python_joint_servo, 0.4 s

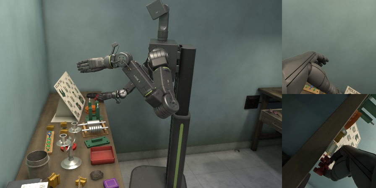R joints 16 49 -65 86 -91 -41 58, 526 -271 36, 91 -40 -9, 40 92 0, 3, tips 13 29 104, 14 51 105, 6 37 54, -8 34 48, -18 34 44. L joints -19 50 54 138 71 -60 86, 421 360 443, 63 -71 -31, -75 -67 1, 81, tips 13 10 103, 18 -89 104, 3 -89 105, -11 -90 102, -24 -88 86. Torso joints 800. Base. Camera 106 1462 689, 4 -94 -33, -100 -6 5
right.servo_j([0.286, 0.854, -1.132, 1.496, -1.591, -0.710, 1.008])
right.gripper.move(0.003)
right.move_thumb(0.013, 0.029, 0.104)
right.move_index(0.014, 0.051, 0.105)
right.move_middle(0.006, 0.037, 0.054)
right.move_ring(-0.008, 0.034, 0.048)
right.move_little(-0.018, 0.034, 0.044)
left.servo_j([-0.337, 0.867, 0.943, 2.406, 1.244, -1.055, 1.493])
left.gripper.move(0.081)
left.move_thumb(0.013, 0.010, 0.103)
left.move_index(0.018, -0.089, 0.104)
left.move_middle(0.003, -0.089, 0.105)
left.move_ring(-0.011, -0.090, 0.102)
left.move_little(-0.024, -0.088, 0.086)
torso.move(0.800)
base.move(0.000, 0.000, 0.000)

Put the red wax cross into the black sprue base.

right.servo_j([0.289, 0.938, -1.052, 1.705, -1.046, -0.566, 0.725])
right.gripper.move(0.000)
right.move_thumb(0.014, 0.038, 0.102)
right.move_index(0.015, 0.042, 0.102)
right.move_middle(0.006, 0.038, 0.052)
right.move_ring(-0.009, 0.035, 0.047)
right.move_little(-0.018, 0.035, 0.043)
